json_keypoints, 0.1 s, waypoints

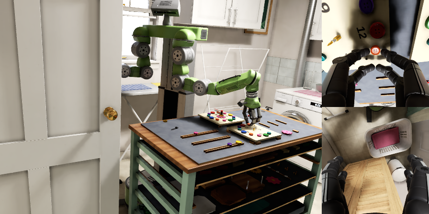R 477 -338 80, 0 0 -100, 49 87 0, 126, tips 18 -74 147, 18 74 147, -18 74 147, -18 -74 147. L 12 678 58, -17 8 -98, -44 -90 0, 21, tips 18 18 147, 18 -19 147, -18 -8 143, -18 9 143. Base. Camera 1427 1282 522, -71 -65 -27, -69 72 6
{"right": {"points": [476.6, -337.9, 199.9, 441.0, -401.7, 79.9, 512.9, -274.5, 79.9], "thumb": [18.4, -73.9, 146.6], "index": [18.4, 73.7, 146.7], "middle": [-18.4, 73.7, 146.7], "ring": [-18.4, -73.8, 146.6]}, "left": {"points": [32.5, 667.4, 176.1, 3.4, 659.2, 58.1, 21.6, 695.8, 58.2], "thumb": [18.1, 17.9, 147.0], "index": [18.4, -19.0, 147.0], "middle": [-18.4, -8.2, 143.3], "ring": [-18.4, 9.0, 143.2]}, "base": [0.0, 0.0, 0.000]}

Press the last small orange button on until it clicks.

{"right": {"points": [476.7, -337.5, 200.2, 441.3, -401.4, 80.2, 512.3, -273.8, 80.2], "thumb": [18.4, -73.8, 146.7], "index": [18.4, 73.6, 146.7], "middle": [-18.4, 73.6, 146.7], "ring": [-18.4, -73.7, 146.6]}, "left": {"points": [24.6, 671.8, 186.2, -1.0, 659.1, 67.4, 19.2, 699.8, 67.4], "thumb": [18.1, 21.3, 146.9], "index": [18.4, -20.9, 147.0], "middle": [-18.4, -19.0, 146.4], "ring": [-18.4, 18.7, 146.3]}, "base": [-0.3, 0.0, 0.001]}
